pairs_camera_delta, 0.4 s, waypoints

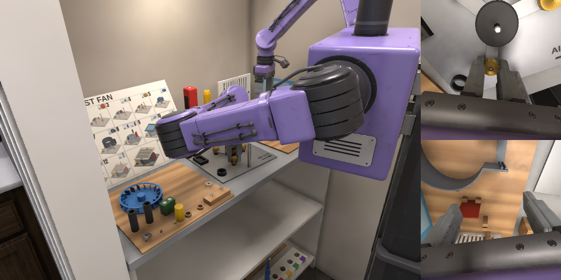R 224 -192 1170, 5 90 44, -55 39 -74, 94. L 82 60 974, 5 90 44, 100 -6 1, 22. Base. Camera 522, -5 -90 -44

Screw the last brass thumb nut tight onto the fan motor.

R: position x=+0 y=+0 z=+0 | L: position x=+0 y=+0 z=+0 rotation rx=+0.0 ry=-0.4 rz=-0.2 grip=+10 | base forward=+0 left=+0 turn_left=+0.0
